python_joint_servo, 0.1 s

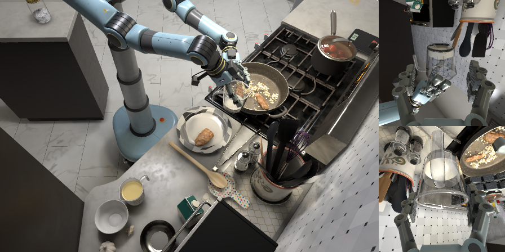R joints 50 -13 56 10 -77 -32, 708 -34 312, 44 37 -82, -64 77 0, 86. L joints 24 -5 60 90 -47 -97, 649 25 262, 65 -76 -1, 76 65 0, 91. Torso joints 747. Camera 965 -594 1036, -35 41 -85, 76 65 0
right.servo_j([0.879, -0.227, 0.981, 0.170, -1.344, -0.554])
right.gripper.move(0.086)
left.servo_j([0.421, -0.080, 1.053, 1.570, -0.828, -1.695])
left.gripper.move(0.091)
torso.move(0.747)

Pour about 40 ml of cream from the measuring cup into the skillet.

right.servo_j([0.876, -0.228, 0.990, 0.168, -1.350, -0.552])
right.gripper.move(0.076)
left.servo_j([0.418, -0.080, 1.059, 1.567, -0.829, -1.691])
